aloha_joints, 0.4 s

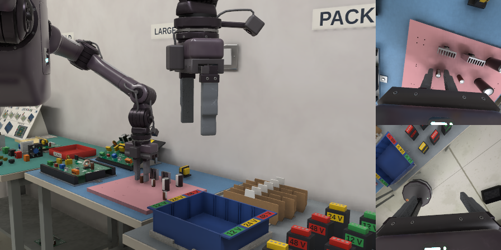R joints -3 126 -1 114 -69 31 120, 389 -424 322, 0 0 -100, 0 -100 0, 110. L joints 69 63 -102 102 -61 -15 -10, 397 307 20, 0 0 -100, 69 -72 0, 27. Torso joints 808. Base. Camera 230 -999 409, 24 96 -16, 97 -24 0
[1.205, 1.103, -1.776, 1.783, -1.073, -0.270, -0.175, 0.24, -0.061, 2.202, -0.009, 1.985, -1.212, 0.536, 2.102, 1.00, 0.808, 0.000, 0.000, 0.000]

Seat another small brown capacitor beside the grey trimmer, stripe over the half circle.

[1.204, 1.103, -1.775, 1.778, -1.072, -0.266, -0.178, 0.07, -0.061, 2.202, -0.009, 1.986, -1.213, 0.536, 2.102, 1.00, 0.808, 0.000, 0.000, 0.000]
